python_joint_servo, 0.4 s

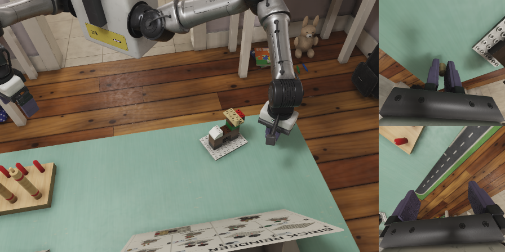R joints 104 -2 -83 65 -80 102 -111, 542 95 195, 0 0 -100, 0 -100 0, 94. L joints 37 123 -67 91 118 -67 -34, 188 749 65, 0 0 -100, -4 -100 0, 14. Torso joints 83. Base. Camera 775 846 805, -51 -36 -78, -52 85 -5
right.servo_j([1.818, -0.031, -1.447, 1.143, -1.390, 1.776, -1.933])
right.gripper.move(0.094)
left.servo_j([0.644, 2.143, -1.166, 1.584, 2.055, -1.173, -0.597])
left.gripper.move(0.014)
torso.move(0.083)
base.move(0.000, 0.000, 0.000)

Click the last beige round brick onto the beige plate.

left.servo_j([0.619, 2.287, -0.990, 1.774, 2.105, -1.267, -0.502])
left.gripper.move(0.000)
